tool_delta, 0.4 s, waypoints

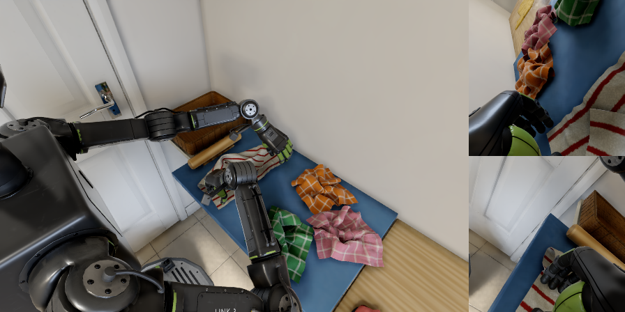R -84 646 438, 0 100 0, -67 0 74, 34, tips 15 22 124, 21 71 125, 4 71 125, -13 72 122, -28 74 109. L 134 644 611, 25 95 18, -66 3 75, 34, tips 15 -22 124, 21 -71 125, 4 -71 125, -13 -72 122, -27 -74 109. Base. Camera 669, -3 72 69, 100 4 0

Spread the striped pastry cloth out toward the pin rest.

R500500508500500500501t500499500i500501500m500501500r500500500l500499500 L502500508500500500499t500500500i500501500m500500500r500500500l500500500 B500500500
